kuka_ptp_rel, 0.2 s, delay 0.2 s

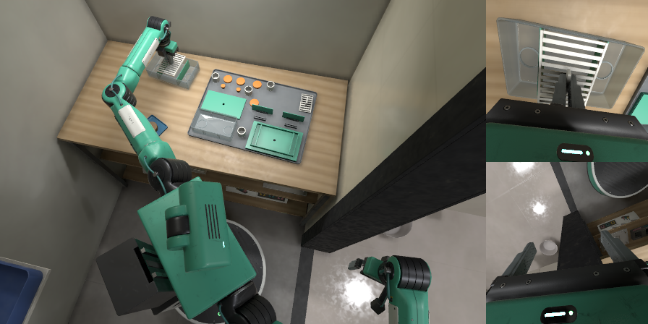R joints 139 67 -115 120 -64 98 -161, 434 -334 1092, 0 0 -100, -53 85 0, 110. L joints 122 98 -116 60 -97 93 -1, 322 891 889, 0 0 -100, 60 -80 0, 5. Torso joints 551. Base. Camera 111 -166 2014, 19 34 -92, 85 -52 -1

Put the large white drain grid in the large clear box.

L: PTP_REL {A1 -0.40, A2 -0.03, A3 -0.56, A4 -0.07, A5 0.53, A6 -0.80, A7 0.01}
L: GRIP(0.1)
